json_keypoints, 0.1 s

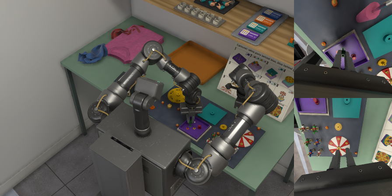R 596 -179 157, 0 0 -100, 98 17 0, 18. L 480 40 58, 0 0 -100, 64 -77 0, 11. Base. Camera -653 -635 1566, 53 46 -71, 61 -79 -5
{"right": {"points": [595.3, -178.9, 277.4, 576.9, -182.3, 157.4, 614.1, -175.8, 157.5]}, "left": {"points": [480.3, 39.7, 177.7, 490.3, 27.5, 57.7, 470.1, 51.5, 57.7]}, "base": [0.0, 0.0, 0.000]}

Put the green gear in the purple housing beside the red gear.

{"right": {"points": [595.4, -178.9, 277.3, 577.0, -182.3, 157.3, 614.3, -175.8, 157.4]}, "left": {"points": [480.5, 40.6, 164.5, 489.3, 29.9, 44.5, 471.5, 51.1, 44.5]}}
